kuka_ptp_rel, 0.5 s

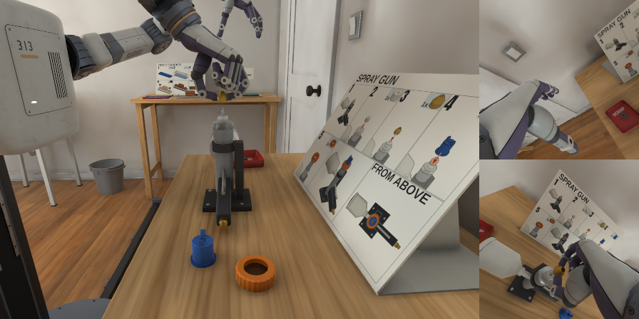R joints 117 32 -99 120 75 -82 90, 489 -60 213, 0 0 -100, 100 0 0, 7, tips 18 32 106, 18 63 107, 6 44 63, -10 42 56, -22 41 51. L joints 115 60 -75 98 85 -95 37, 537 321 378, 0 0 -100, -100 0 0, 96, tips 15 12 123, 21 -106 124, 4 -106 125, -13 -107 122, -28 -104 102. Torso joints 586. Camera 505 -605 276, 3 95 -31, 100 -3 -1

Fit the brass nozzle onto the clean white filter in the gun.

R: PTP_REL {A1 -0.86, A2 -0.13, A3 -0.54, A4 0.33, A5 -1.19, A6 0.32, A7 0.70}
R: GRIP(0.0)
L: PTP_REL {A1 -0.02, A2 -0.01, A3 -0.01, A4 -0.05, A5 -0.01, A6 0.02, A7 -0.03}
